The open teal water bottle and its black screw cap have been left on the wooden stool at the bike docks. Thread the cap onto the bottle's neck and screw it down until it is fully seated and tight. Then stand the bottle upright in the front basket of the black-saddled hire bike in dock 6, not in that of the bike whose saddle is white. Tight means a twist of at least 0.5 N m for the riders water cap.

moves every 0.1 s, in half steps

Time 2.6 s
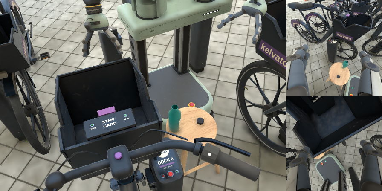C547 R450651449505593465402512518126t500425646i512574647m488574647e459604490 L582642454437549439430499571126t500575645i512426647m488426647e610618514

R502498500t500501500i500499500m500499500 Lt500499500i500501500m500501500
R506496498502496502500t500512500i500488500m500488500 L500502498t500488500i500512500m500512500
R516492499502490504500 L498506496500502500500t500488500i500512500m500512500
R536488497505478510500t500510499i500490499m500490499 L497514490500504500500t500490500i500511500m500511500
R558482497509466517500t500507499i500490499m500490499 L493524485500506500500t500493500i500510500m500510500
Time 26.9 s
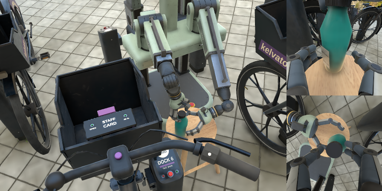C547 R532754446526597501437518424053t500464645i512534647m488535646e513693470 L539779448407526475474500597092t500555645i512446647m488446647e592751484

R496500500470400474500t500502499i500498499m500499500 L579470520
R496500500466402473500t500508499i500494499m500494500 L583466521
R498500500468412475500t500505500i500495500m500495500 L573472520
R498500500472430480500t500504500i500496500m500495500 L555478514
R500500500479454486500t500504500i500496500m500496500 L533486509
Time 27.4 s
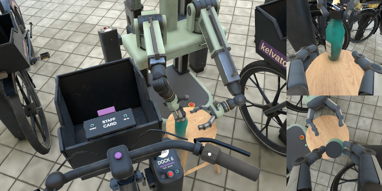C547 R532754446542591502498503400042t500470645i512529646m488529646e505696470 L554774452407526475474500597092t500555645i512446647m488446647e605745488

R500498500489476493500t500504500i500496500m500496500 L518492503
Rt500499500i500496500m500496500
Ri500496500m500496500
Ri500496500m500496500
Ri500496500m500495500
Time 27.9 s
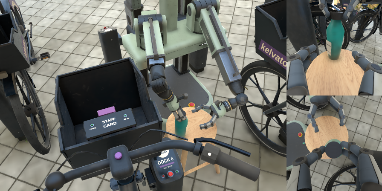C547 R532754446544590502505500400037t500470645i512523646m488525647e504696470 L556773452407526475475500597092t500555645i512446647m488446647e606745488

Ri500496500m500501500
Ri500496500m500501500
Ri500500501m500499500
Rt500509498i500494498m500492498
R500494500t500513497i500491497m500489497 L500494500
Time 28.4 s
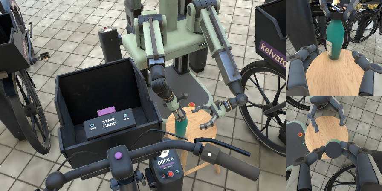C547 R532754446544590502505500400034t500471645i512521646m488523646e504696470 L556773452407526475475500597092t500555645i512446647m488446647e606745488

R500482500t500513497i500490497m500489497e500484500 L500480500e498482500
R500462500t500515496i500489496m500488496e500464500 L500462500e500464500
R500444500t500517495i500487496m500486496e500446500 L500446502e500448500
R500436500t500520494i500485495m500484495e500440500 L500440502e498442500
R500440500t500522492i500484494m500481494e500444500 L500444500e500446500
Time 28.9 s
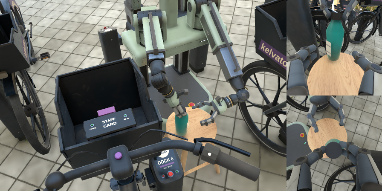C547 R532745446544590502505500400032t500472645i512520646m488523646e504689470 L556764452407526475475500597092t500555645i512446647m488446647e606737488

R500446500t500524491i500482493m500480493e500448500 L500450500e500450498
R500460500e500458500 L500462500e500462498
hold
hold
hold
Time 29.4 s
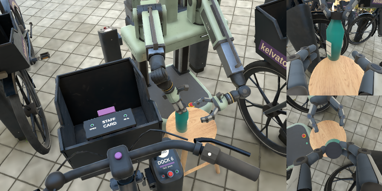C547 R532739446544590502505500400032t500473645i512519646m488523646e504681469 L556758452407526475475500597092t500555645i512446647m488446647e606730488

hold
hold
hold
R500484498500502500500
R500470496500506500500
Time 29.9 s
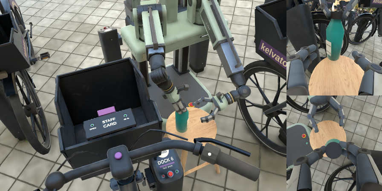C547 R532738446544590502504500400032t500473645i512519646m488523646e504681469 L556758452407526475475500597092t500555645i512446647m488446647e606730488

R503444488500514500500
R505422482500522500500
R508398475500530500500
R511382469500534500500
R511372465500536500500
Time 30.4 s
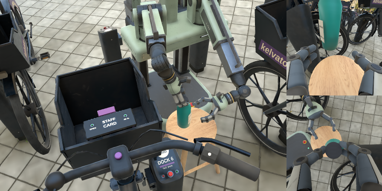C547 R533719441543590494485500401032t500473645i512519646m488523646e505668470 L556758452407526475475500597092t500555645i512446647m488446647e606730488

R513368461500536500500
R513368461500538500500
R513370459500538500500
R511370459500536500500
R510370457500536500500
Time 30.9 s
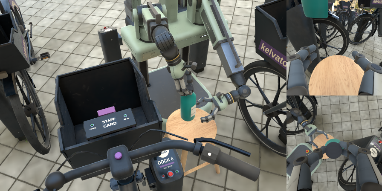C547 R536691432539590482459500409032t500473645i512519646m488523646e509646467 L556758452407526475475500597092t500555645i512446647m488446647e606730488

R508370456500536500500
R506370456500536500500
R502372456500536500500
R498372456500536500500
R493372457500538500500
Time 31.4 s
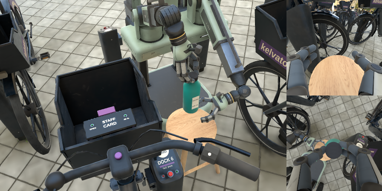C547 R536664422533590473436500424031t500473645i512519646m488523646e513623461 L556758452407526475475500597092t500555645i512446647m488446647e606730488

R487370457500538500500
R481372458500538500500
R475372460500540500500
R465374461500540500500
R457376464500540500500
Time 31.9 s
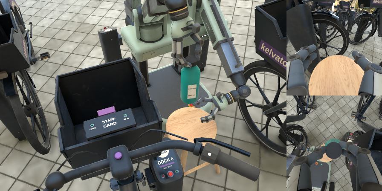C547 R531637413523591465416501446031t500473645i512519646m488523646e514599454 L556758452407526475475500597092t500555645i512446647m488446647e606730488

R446382468500540502500
R438386471500542502500
R426394474500542502500
R413402479500542500500
R401416484500540500500
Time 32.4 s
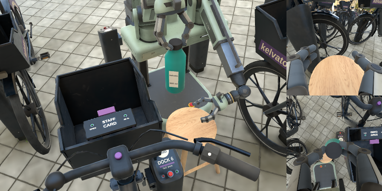C547 R515614406511591460403500474031t500473645i512519646m488523646e508577449 L556758452407526475475500597092t500555645i512446647m488446647e606730488

R392428491500538500500
R384446497500536502500
R377462502500534502500
R373482506500532502500
R373502510500530500500
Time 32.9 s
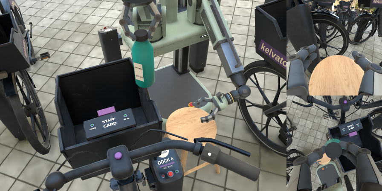C547 R489606406500591459400500500031t500473645i512519646m488523646e492567449 L556758452407526475475500597092t500555645i512446647m488446647e606730488

R379526512500526500500
R386546515500522500500
R399568514500518502500
R413584511500514502500
R433602507500510500500
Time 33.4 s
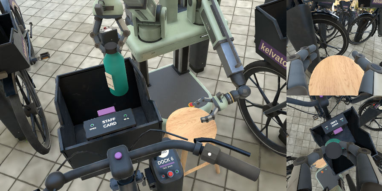C547 R466619408494591459401500514031t500473645i512519646m488523646e475578451 L556758452407526475475500597092t500555645i512446647m488446647e606730488

R454612502500506500500
R476620500
R490622497
R500622496
R504618496
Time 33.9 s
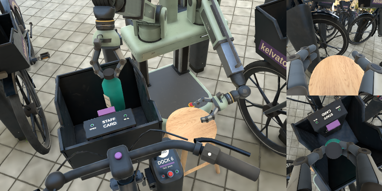C547 R461646408493591459401500516031t500473645i512519646m488523646e471601453 L556758452407526475475500597092t500555645i512446647m488446647e606730488

R506612498
R504604500502500502500
R502592502
R502578502
R502558500
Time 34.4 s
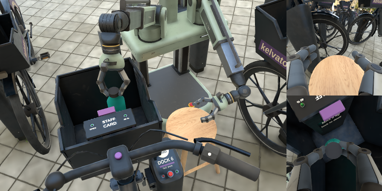C547 R462667407493591460401499516031t500473645i512519646m488523646e472621453 L556758452407526475475500597092t500555645i512446647m488446647e606730488

R502540500
R502522500
R502510502
R502502502
hold
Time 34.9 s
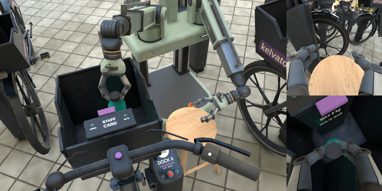C547 R462672407493591460401499516031t500473645i512519646m488523646e472626454 L556758452407526475475500597092t500555645i512446647m488446647e606730488

hold
R500502500t500512496i500491497m500489497
Rt500500501i500500501m500499500
Rt500498500i500502500m500502500
Rt500497500i500504500m500504500
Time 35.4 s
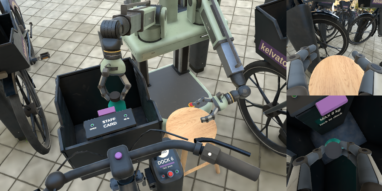C547 R462672407493591460401499516036t500470645i512521646m488524646e472626454 L556758452407526475475500597092t500555645i512446647m488446647e606730488

Rt500497500i500504500m500504500
Ri500503500
Rt500500499
Rt500502500
R502494502t500491500i500517499m500513500
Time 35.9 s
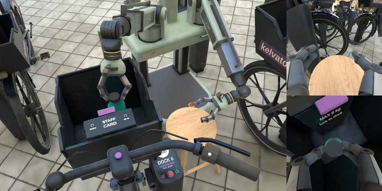C547 R462672407493591460401499516041t500469645i512526646m488528647e472626454 L556758452407526475475500597092t500555645i512446647m488446647e606730488

R502490502t500490501i500520499
R504478506i500515500
R503464512t500496500i500504500m500505500
R504444520
R506426531
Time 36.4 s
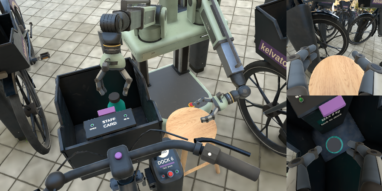C547 R462665410493591460401499516066t500458645i512542646m488541647e472622455 L556758452407526475475500597092t500555645i512446647m488446647e606730488

R507406537
R508394545
R510388547
R510388547
R509404541
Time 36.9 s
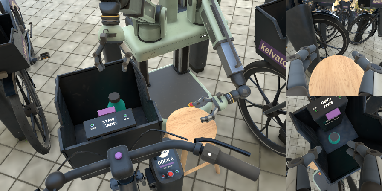C547 R464643419493591460401499516066t500458645i512541646m488541647e474604462 L556758452407526475475500597092t500555645i512446647m488446647e606730488

R506426531
R502454520
hold
hold
hold
